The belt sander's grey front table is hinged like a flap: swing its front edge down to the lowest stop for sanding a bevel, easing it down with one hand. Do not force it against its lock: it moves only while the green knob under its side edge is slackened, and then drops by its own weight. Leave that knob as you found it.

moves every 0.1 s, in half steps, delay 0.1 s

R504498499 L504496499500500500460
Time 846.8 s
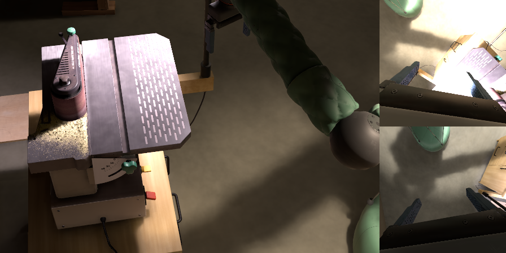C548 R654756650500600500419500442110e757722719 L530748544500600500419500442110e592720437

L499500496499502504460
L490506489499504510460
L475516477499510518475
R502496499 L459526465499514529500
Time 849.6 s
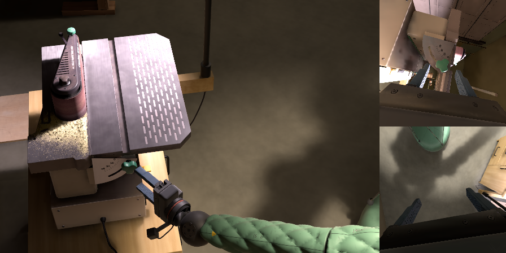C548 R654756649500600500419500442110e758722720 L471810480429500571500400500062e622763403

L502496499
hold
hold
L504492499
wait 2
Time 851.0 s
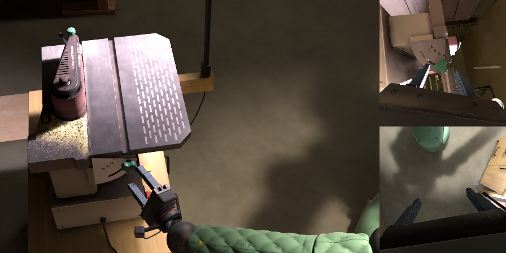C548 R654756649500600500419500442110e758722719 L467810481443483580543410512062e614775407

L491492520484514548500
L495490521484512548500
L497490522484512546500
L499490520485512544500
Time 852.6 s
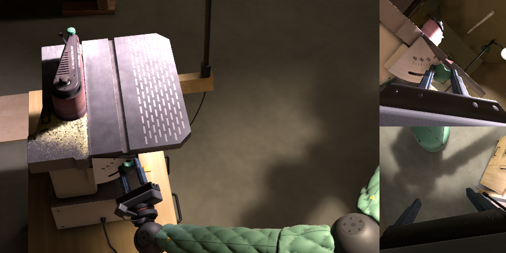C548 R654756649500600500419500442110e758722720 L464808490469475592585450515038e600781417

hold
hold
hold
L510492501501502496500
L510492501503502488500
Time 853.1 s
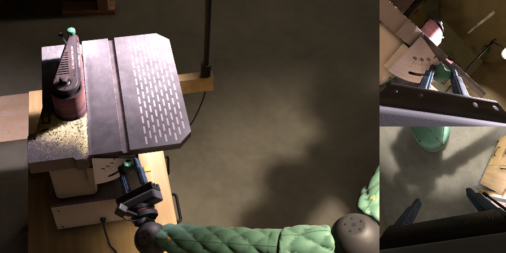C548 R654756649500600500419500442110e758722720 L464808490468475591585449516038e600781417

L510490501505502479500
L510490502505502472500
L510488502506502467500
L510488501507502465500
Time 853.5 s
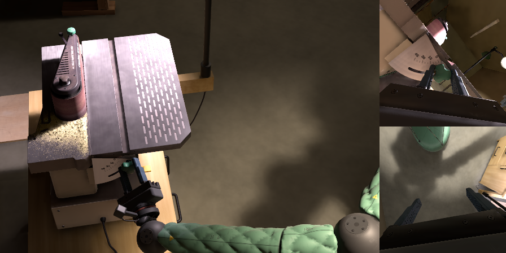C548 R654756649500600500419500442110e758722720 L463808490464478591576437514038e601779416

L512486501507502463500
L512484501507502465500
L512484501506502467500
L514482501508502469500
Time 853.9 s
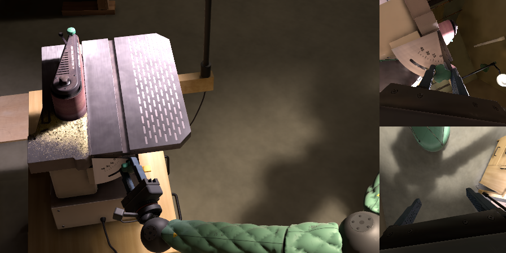C548 R654756649500600500419500442110e758722720 L463808490459483590557419511038e603774414

L514482501506502475500
L514480501504502484500
hold
L514480503503502497500
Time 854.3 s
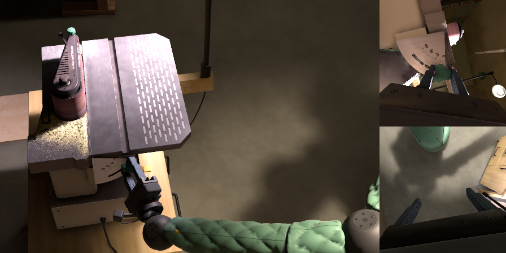C548 R654756649500600500419500442110e759722720 L463808490457488589544411509038e604771413

hold
hold
hold
L514480501503502495500
L514480501505502487500
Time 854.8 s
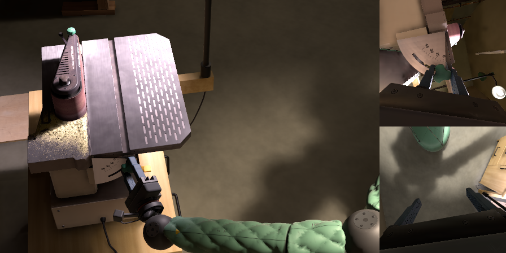C548 R654756649500600500419500442110e759722720 L463808490456488589543410509038e605770413

L514480501508502477500
L514482501510504469500
L514482501509504463500
L514484501510504461500
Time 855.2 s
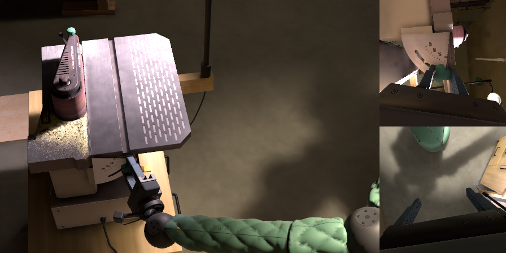C548 R654756649500600500419500442110e759722720 L463809490454494589525403506038e605765413

L514484501511502464500
L512486501511502466500e483488512
L512486501509504473500
L512486501507504481500
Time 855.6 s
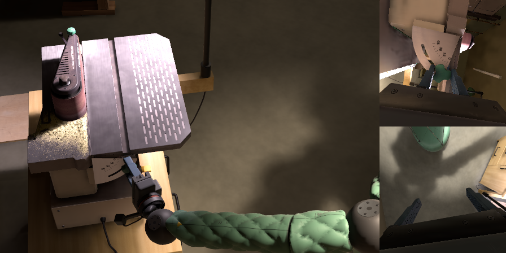C548 R654756649500600500419500442110e759722720 L462809490453501588502400502038e605761414

hold
L514484501505504495500
hold
hold
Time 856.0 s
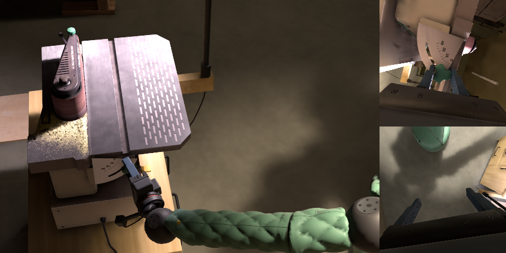C548 R654756649500600500419500442110e759722720 L462810490453503588494400500038e604760414

hold
L514484501503504503500
L512488501502504507500
L510492502501504513500
L508496502499504518500
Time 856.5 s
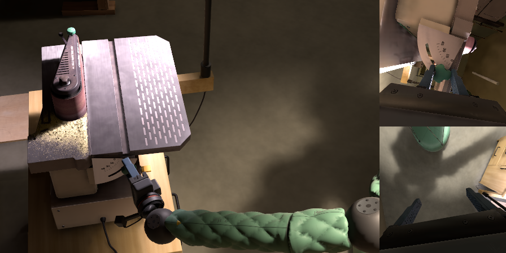C548 R654756649500600500419500442110e759722720 L462810490453502588497400501038e604761414

L504502501500504525500
L502504500498504531500
L498506500498504532500
L496508499498504534500
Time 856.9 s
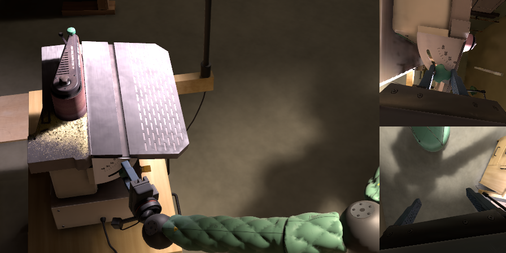C548 R654756649500600500419500442110e759722720 L460814490453496588516401504038e601767416

L494508499496504534500
L494506499496504532500
L494504499497504530500
L494504499497504528500
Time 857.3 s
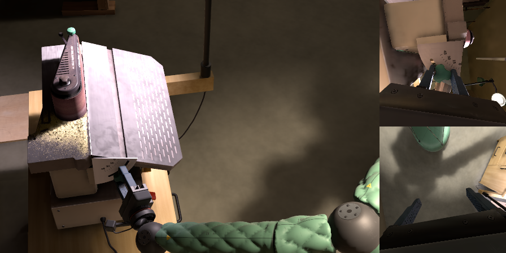C548 R654756649500600500419500442110e759722720 L456818489455489589539408508038e596773420

L496502499498504524500
L498500500497504520500
L500498500499504514500
L502496500499504512500
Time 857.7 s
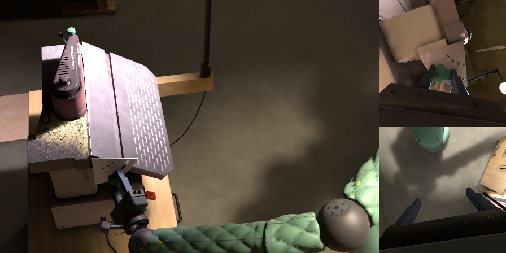C548 R654756649500600500419500442110e759722720 L453820488457485589553416511038e592775423

L504494501499504512500
L504494501499504512500
L506492500499504514500
L506492500498504518500
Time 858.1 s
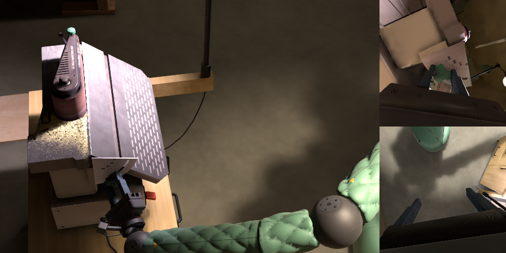C548 R654756649500600500419500442110e759722720 L451821488459482590562422512038e588776427

L508492502497504522500
L508492502496504526500
L508492502495504530500
L508492502494504533500
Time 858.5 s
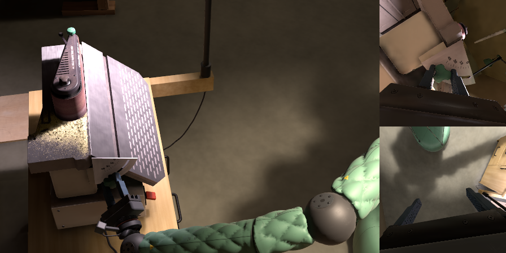C548 R654756649500600500419500442110e759722720 L450822488463479590573433514038e585777430

L508492502495504538500e454494552
L508492502494504540500e446486561
L508492502494504540500e445488562
L508492502494504542500e447494563
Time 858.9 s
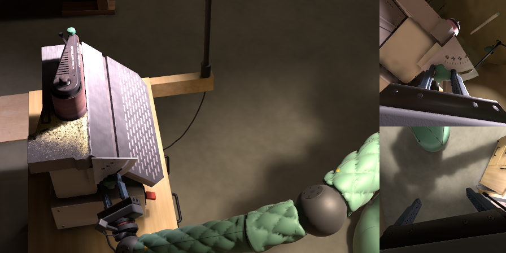C548 R654756650500600500419500442110e758722720 L450822488468475591586451517038e581776434

L508492500494504542500e449500562
L508492502494504540500e454506561
L508492500494504540500e456512559
L508492502492504539500
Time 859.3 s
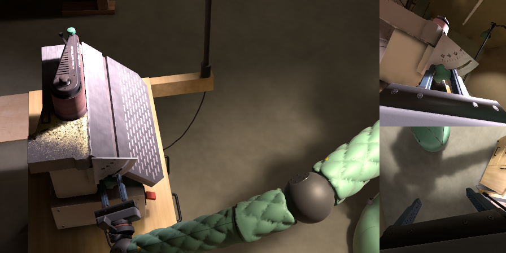C548 R654756649500600500419500442110e758722719 L450822488477472593597482519038e574775443

L508492500492502539500
L508492502495502538500
L506492500494504533500
L506492501495504530500
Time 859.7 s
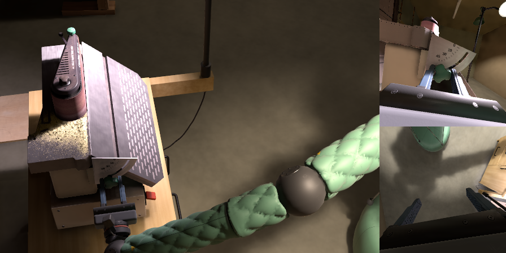C548 R654756649500600500419500442110e758722719 L451822488484471594598506519038e571776447

L506492501496504526500
L506492500497502520500
L506492500497502514500
L506492500497502512500
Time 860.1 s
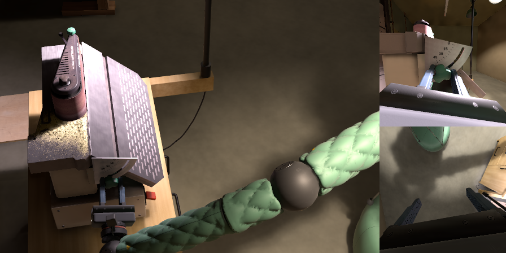C548 R654756649500600500419500442110e758722719 L451822488490472595595525518038e568777451

hold
hold
L506492500500502502522
L508492500500502500530
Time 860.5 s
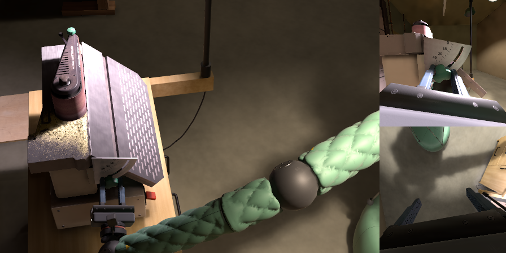C548 R654756649500600500419500442110e758722719 L451822488490472595595526518038e568777451

L509492498500502500500
L507496496
L507500487
L508500477500500500500
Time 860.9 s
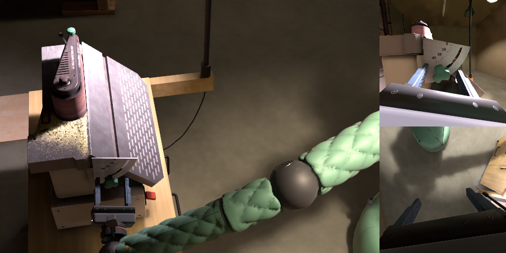C548 R654756649500600500419500442110e758722719 L452822486491472596595526517068e568778452

L512500460
L520500445
L527494441
L531488444
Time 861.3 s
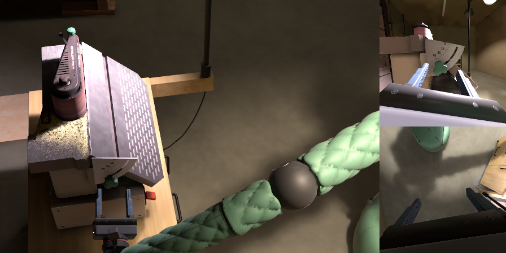C548 R654756649500600500419500442110e758722719 L454823476491472596595526517068e569778451

L529486458
L522484477
L515488489
hold
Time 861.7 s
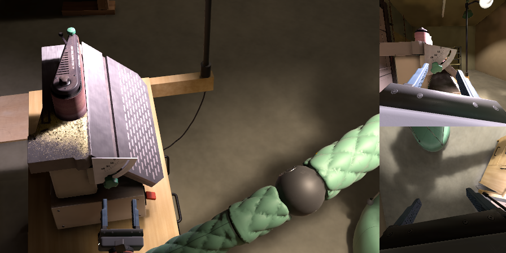C548 R655756649500600500419500442110e758722719 L458822469491472596595526517068e572776446

R502498500
hold
hold
hold
L506492501
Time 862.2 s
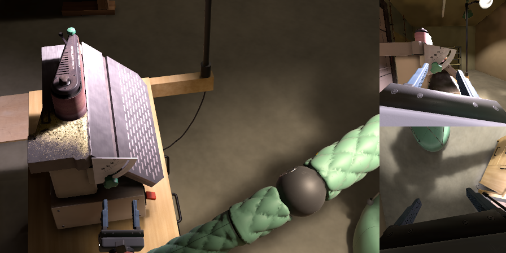C548 R654756650500600500419500442110e758722720 L458822469491472596595526517068e572776446

hold
hold
hold
hold
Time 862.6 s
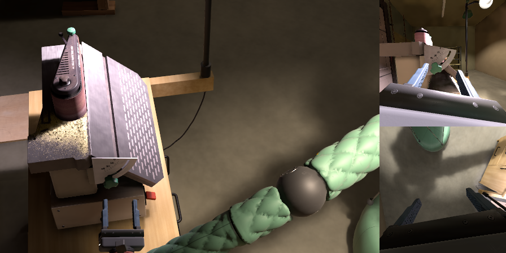C548 R654756650500600500419500442110e758722720 L458822469491472596595526517068e572776446

hold
hold
hold
hold
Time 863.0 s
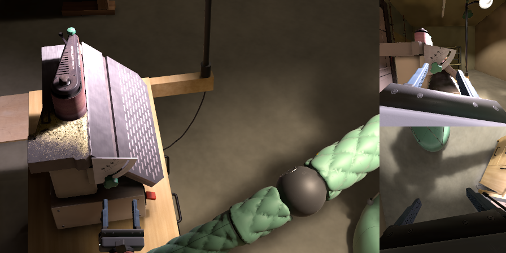C548 R654756650500600500419500442110e758722720 L458822469491472596595526517068e572776446

done
